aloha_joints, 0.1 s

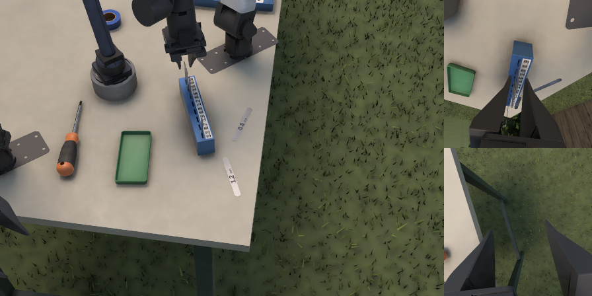R joints -34 -8 124 58 61 108, 346 -349 115, 36 35 -87, 65 -76 -4, 75. L joints 74 -22 126 67 103 54, 115 120 99, 26 -8 -96, 34 94 1, 20. Camera 898 -306 970, -50 34 -80, 55 83 0
[1.300, -0.377, 2.197, 1.165, 1.803, 0.934, 0.26, -0.596, -0.147, 2.165, 1.011, 1.057, 1.880, 1.00]

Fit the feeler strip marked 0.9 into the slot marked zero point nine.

[1.300, -0.377, 2.198, 1.165, 1.803, 0.934, 0.29, -0.596, -0.147, 2.165, 1.011, 1.057, 1.880, 1.00]
